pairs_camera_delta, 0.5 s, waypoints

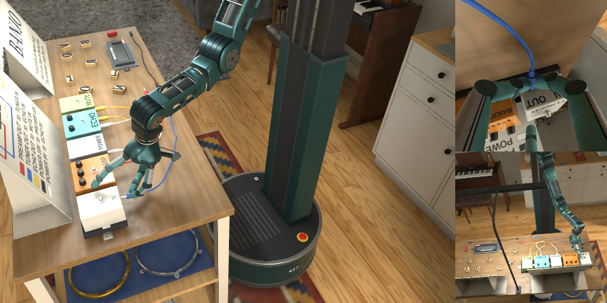R -257 106 1062, -33 91 24, -11 21 -97, 61, tips 0 -9 149, 11 6 150, -82 48 147. Base. Camera 1668, 1 -74 -68

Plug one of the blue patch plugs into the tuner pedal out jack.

position x=-16 y=+5 z=-5 rotation rx=-0.4 ry=-0.1 rz=+0.8 grip=+13 thumb thumb_x=+0 thumb_y=+24 thumb_z=-17 index index_x=-35 index_y=-20 index_z=-32 middle middle_x=+0 middle_y=+0 middle_z=+0
